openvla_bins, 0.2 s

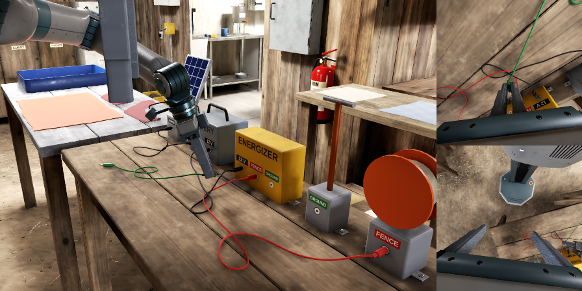R -110 -80 469, 0 94 35, -15 -34 93, 128. L -25 69 1043, 34 88 33, -2 -34 94, 11. Base. Camera 505, 0 -94 -35

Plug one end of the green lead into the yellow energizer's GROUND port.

128 128 128 128 128 128 255 164 137 113 129 86 112 1 128 128 128
